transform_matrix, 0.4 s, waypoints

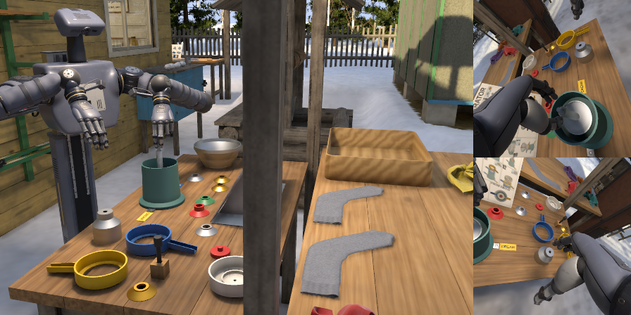R 466 -168 268, 0 0 -100, 100 0 0, 96, tips 15 -12 123, 21 106 124, 4 106 125, -13 107 122, -28 104 102. L 494 58 227, 1 -1 -100, -80 60 -2, 34, tips 15 -22 125, 24 -71 126, 7 -72 125, -10 -40 66, -21 -39 60. Base. Camera 1705 -782 614, -67 68 -29, 72 70 -1
right matrix: 0.000 1.000 -0.001 0.466 1.000 0.000 0.000 -0.168 0.000 -0.001 -1.000 0.268; gripper: 0.096; thumb: 0.015 -0.012 0.123; index: 0.021 0.106 0.124; middle: 0.004 0.106 0.125; ring: -0.013 0.107 0.122; little: -0.028 0.104 0.102
left matrix: -0.596 -0.803 0.009 0.494 -0.803 0.596 -0.014 0.058 0.006 -0.015 -1.000 0.227; gripper: 0.034; thumb: 0.015 -0.022 0.125; index: 0.024 -0.071 0.126; middle: 0.007 -0.072 0.125; ring: -0.010 -0.040 0.066; little: -0.021 -0.039 0.060
base: 0.000 0.000 0.000

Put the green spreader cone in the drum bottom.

right matrix: -0.001 1.000 -0.001 0.466 1.000 0.001 0.000 -0.168 0.000 -0.001 -1.000 0.268
left matrix: -0.597 -0.803 0.007 0.526 -0.803 0.596 -0.013 0.085 0.006 -0.013 -1.000 0.255
